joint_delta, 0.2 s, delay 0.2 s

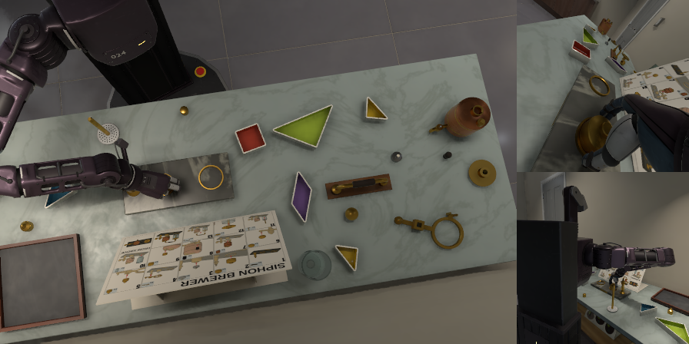R joints 92 56 -119 127 48 -36 40, 408 -102 45, 0 0 -100, 64 77 0, 62, tips 13 2 104, 20 77 105, 5 76 105, -9 33 55, -18 32 49. Torso joints 628. Base. Camera 694 30 1266, -15 9 -98, 49 87 0

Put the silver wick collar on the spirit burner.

R579513509534600469463489t500510500i499495500m500495500r500501500l500501501 B500500500
